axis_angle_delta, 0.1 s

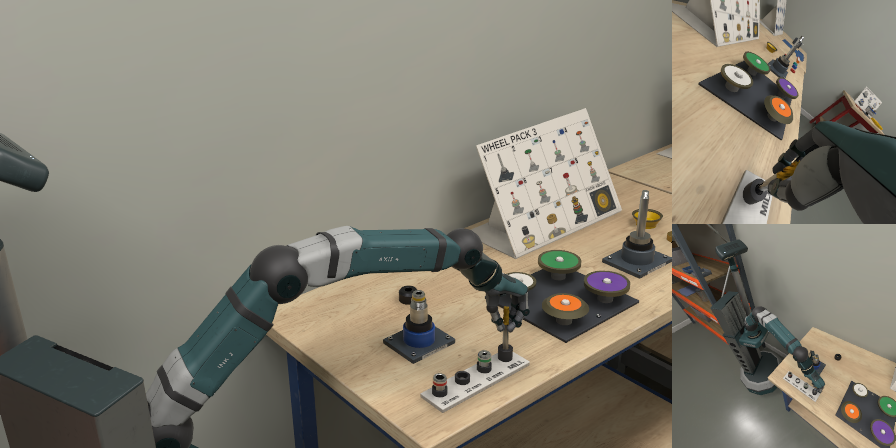R 653 -384 92, 0 0 -100, 83 -56 0, 3, tips 15 37 123, 21 58 125, 4 52 124. Base. Camera -699 -903 1025, 74 50 -44, 54 -84 -5

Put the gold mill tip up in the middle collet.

position: 0.1 0.9 2.6; rotation: 0.01 0.01 1.00 0.5; gripper: 0.0; thumb: 0.1 0.8 -0.2; index: 0.0 -0.7 -0.2; middle: 0.0 -0.1 0.0
base: 0.0 0.0 0.0
